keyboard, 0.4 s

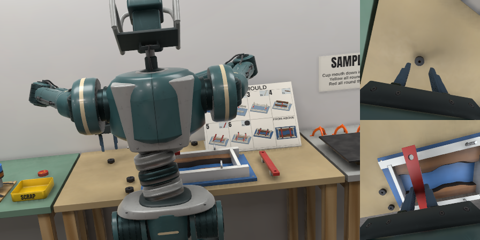R -65 513 1572, 1 100 0, 100 0 5, 23. L -365 577 1751, 0 100 0, 95 0 30, 47. Base. Camera 1550, -2 26 96, 100 9 0

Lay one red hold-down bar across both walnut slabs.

R> a17 f31 s2 x23
